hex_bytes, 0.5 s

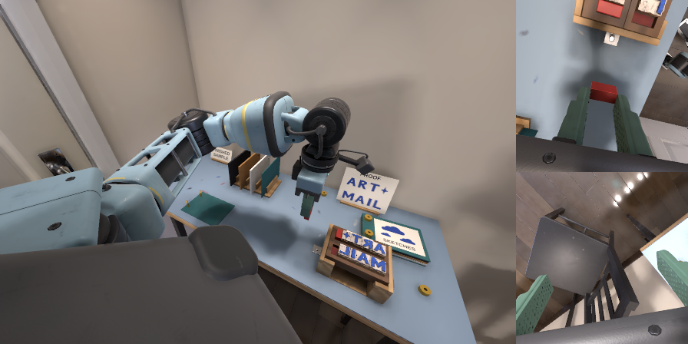R 324 133 -107, 0 100 0, -54 0 84, 110. L 118 318 312, 0 100 1, -46 1 -89, 26. Base. Head 57 35. Camera 457, 0 57 82, 100 0 0

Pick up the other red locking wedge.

800800800800800800000B8A9688F07F4813849FFB800800800800800
